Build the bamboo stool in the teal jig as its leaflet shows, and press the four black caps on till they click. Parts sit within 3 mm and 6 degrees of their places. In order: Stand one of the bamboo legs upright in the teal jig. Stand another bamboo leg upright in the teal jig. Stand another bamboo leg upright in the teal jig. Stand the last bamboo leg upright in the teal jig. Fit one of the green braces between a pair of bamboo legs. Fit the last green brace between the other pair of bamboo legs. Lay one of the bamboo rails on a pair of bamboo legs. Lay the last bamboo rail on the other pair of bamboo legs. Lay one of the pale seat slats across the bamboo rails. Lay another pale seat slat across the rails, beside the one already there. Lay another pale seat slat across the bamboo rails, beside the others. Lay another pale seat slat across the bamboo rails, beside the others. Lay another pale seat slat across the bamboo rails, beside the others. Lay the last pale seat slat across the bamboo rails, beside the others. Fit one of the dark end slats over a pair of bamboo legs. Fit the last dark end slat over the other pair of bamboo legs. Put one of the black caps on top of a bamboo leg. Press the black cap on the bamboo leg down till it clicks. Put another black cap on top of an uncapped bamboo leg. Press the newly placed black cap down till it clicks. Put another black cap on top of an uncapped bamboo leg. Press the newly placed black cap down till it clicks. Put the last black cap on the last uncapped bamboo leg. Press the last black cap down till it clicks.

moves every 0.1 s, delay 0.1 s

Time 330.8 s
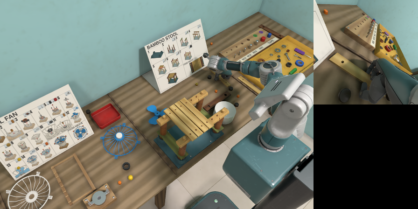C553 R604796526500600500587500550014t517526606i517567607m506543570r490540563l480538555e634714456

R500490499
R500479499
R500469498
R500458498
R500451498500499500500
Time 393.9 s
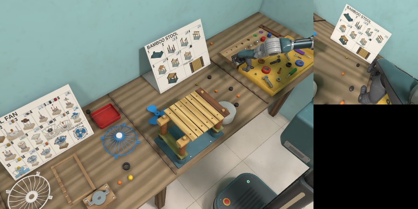C553 R616749502488599490437500577026t516518607i516576607m506543575r490540566l479539559e719690483

B501497500
B503491500
B505484500
B507478500
B509472499
B511467499
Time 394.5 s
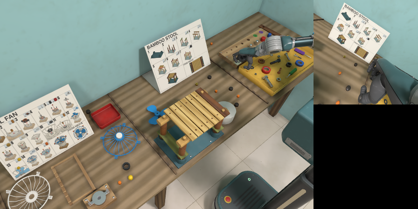C553 R620749509488599490437500577026t516518607i516576607m506543575r490540566l479539559e725690491

B513463499
B514459500
B515455500
B516452499
B517450499
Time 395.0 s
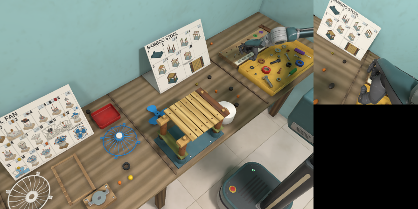C553 R631749526488599490437500577026t516518607i516576607m506543575r490540566l479539559e735690507

B517449499
B517449499
B517449499
B517450499
B517452500
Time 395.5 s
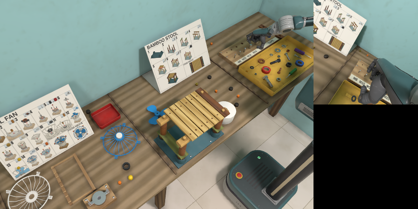C553 R649749553488599490437500578026t516518607i516576607m506543575r490540566l479539559e754690535

B516455500
B514458499
B512463499
B511467499
B509472500
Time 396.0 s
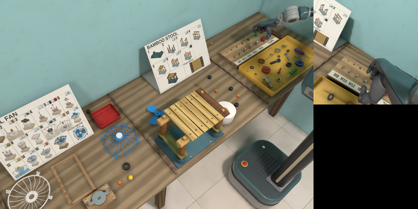C553 R662750571488599490437500578026t516518607i516576607m506543575r490540566l479539559e765690551

B507478500
B505485500
B504491500
hold
hold
